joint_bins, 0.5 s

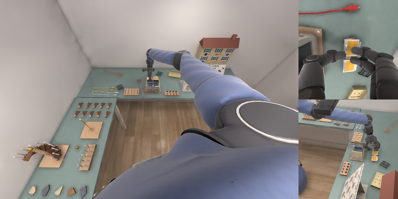R joints 70 33 -91 36 -58 -8 119, 1007 -542 54, 19 -10 -98, 88 -42 22, 11, tips 0 -17 158, 15 16 160, -15 16 160. Torso joints 929. Base. Camera 125 -44 937, 53 -29 -80, -49 -87 0

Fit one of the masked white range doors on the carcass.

127 126 128 124 129 129 127 18 128 128 128 128 128 128 128 128 128 128 128 128 128
